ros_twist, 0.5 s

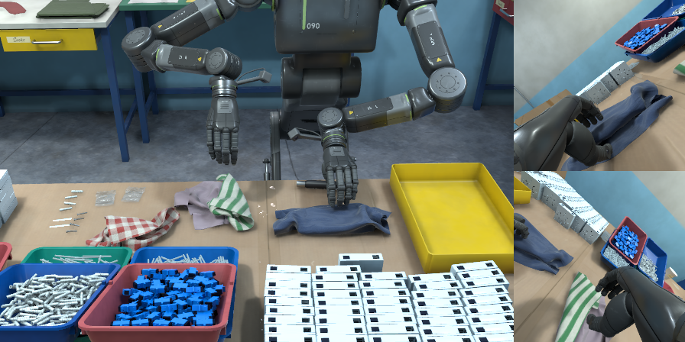R 414 -270 133, 8 -1 -100, 100 0 8, 42, tips 15 18 124, 21 75 125, 4 75 125, -12 76 122, -27 78 109. L 479 -24 34, 53 -1 -85, -85 0 -53, 45, tips 15 -17 124, 21 -77 125, 4 -77 125, -13 -78 122, -28 -80 110. Base. Camera 1562 -225 808, -85 1 -53, 2 100 -1

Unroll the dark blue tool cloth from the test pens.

right_twist: {linear: {x: 0.000, y: 0.000, z: 0.000}, angular: {x: 0.00, y: 0.00, z: 0.00}}
right_gripper: {position: 0.042}
right_thumb: {thumb_x: 0.000, thumb_y: 0.000, thumb_z: 0.000}
right_index: {index_x: 0.000, index_y: 0.000, index_z: 0.000}
right_middle: {middle_x: 0.000, middle_y: 0.000, middle_z: 0.000}
right_ring: {ring_x: 0.000, ring_y: 0.000, ring_z: 0.000}
right_little: {little_x: 0.000, little_y: 0.000, little_z: 0.000}
left_twist: {linear: {x: -0.001, y: -0.001, z: -0.008}, angular: {x: 0.00, y: 0.00, z: 0.00}}
left_gripper: {position: 0.045}
left_thumb: {thumb_x: 0.000, thumb_y: 0.000, thumb_z: 0.000}
left_index: {index_x: 0.000, index_y: 0.000, index_z: 0.000}
left_middle: {middle_x: 0.000, middle_y: 0.000, middle_z: 0.000}
left_ring: {ring_x: 0.000, ring_y: 0.000, ring_z: 0.000}
left_little: {little_x: 0.000, little_y: 0.000, little_z: 0.000}
cmd_vel: {linear: {x: 0.000, y: 0.000}, angular: {z: 0.000}}
